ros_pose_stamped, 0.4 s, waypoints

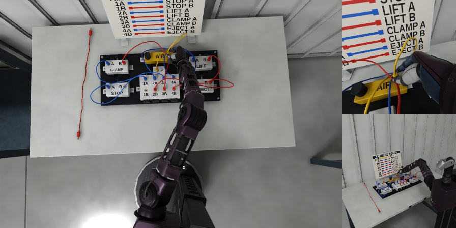R 148 -787 946, 69 -13 -71, -27 -96 -9, 3, tips 10 27 105, 14 47 107, 6 38 52, -9 36 47, -18 35 43. Base. Camera 45 -369 2113, 3 -10 -99, -98 -20 -1
pose: {position: {x: 0.1480, y: -0.7870, z: 0.9463}, orientation: {x: 0.914, y: -0.143, z: 0.380, w: 0.010}}
gripper: {position: 0.0034}
thumb: {thumb_x: 0.0098, thumb_y: 0.0269, thumb_z: 0.1052}
index: {index_x: 0.0145, index_y: 0.0475, index_z: 0.1066}
middle: {middle_x: 0.0057, middle_y: 0.0382, middle_z: 0.0522}
ring: {ring_x: -0.0085, ring_y: 0.0358, ring_z: 0.0470}
little: {little_x: -0.0184, little_y: 0.0352, little_z: 0.0429}
base: {forward: 0.0000, left: 0.0000, turn_left: 0.000}

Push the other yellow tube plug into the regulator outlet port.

pose: {position: {x: 0.1467, y: -0.7863, z: 0.9435}, orientation: {x: 0.914, y: -0.153, z: 0.375, w: -0.012}}
gripper: {position: 0.0000}
thumb: {thumb_x: 0.0134, thumb_y: 0.0428, thumb_z: 0.1006}
index: {index_x: 0.0154, index_y: 0.0314, index_z: 0.1004}
middle: {middle_x: 0.0057, middle_y: 0.0382, middle_z: 0.0521}
ring: {ring_x: -0.0089, ring_y: 0.0352, ring_z: 0.0474}
little: {little_x: -0.0181, little_y: 0.0353, little_z: 0.0430}
base: {forward: -0.0001, left: -0.0001, turn_left: 0.001}
